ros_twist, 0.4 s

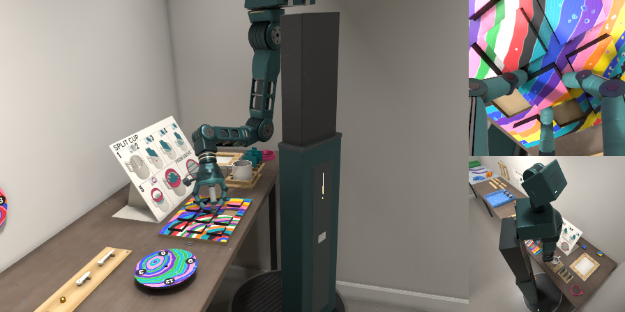R 28 352 29, 0 0 -100, 86 -52 0, 52, tips 0 -36 152, 26 15 151, -31 18 152. Base. Camera -887 1048 602, 71 -63 -33, -68 -73 -6

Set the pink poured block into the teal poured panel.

twist: {linear: {x: 0.005, y: 0.001, z: 0.029}, angular: {x: 0.02, y: 0.00, z: 0.00}}
gripper: {position: 0.054}
thumb: {thumb_x: 0.000, thumb_y: -0.005, thumb_z: 0.000}
index: {index_x: 0.002, index_y: 0.000, index_z: 0.000}
middle: {middle_x: -0.002, middle_y: 0.004, middle_z: 0.000}
cmd_vel: {linear: {x: 0.000, y: 0.000}, angular: {z: 0.000}}
